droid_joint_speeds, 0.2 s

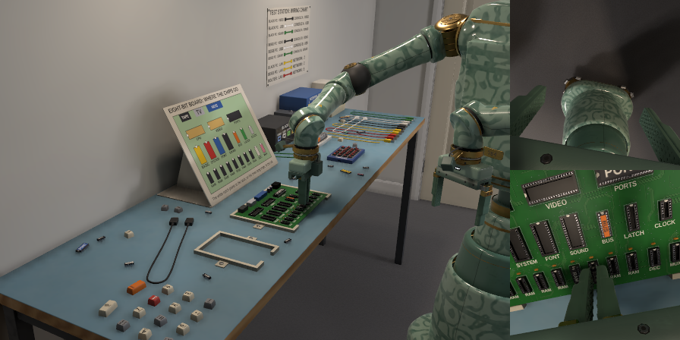R joints 70 28 -79 57 -136 91 -118, 578 -252 33, 0 0 -100, -86 -51 0, 6. L joints 86 29 -104 110 100 -90 110, 399 96 94, 1 0 -100, -1 -100 0, 110. Torso joints 344. Base. Camera 1337 757 574, -48 -81 -34, -86 51 0

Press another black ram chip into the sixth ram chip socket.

[-0.02, -0.03, 0.00, -0.05, 0.01, -0.04, -0.01, 1.00, 0.00, 0.00, 0.00, 0.00, 0.00, 0.00, 0.00, 0.00, 0.000, 0.000, 0.000, 0.00]
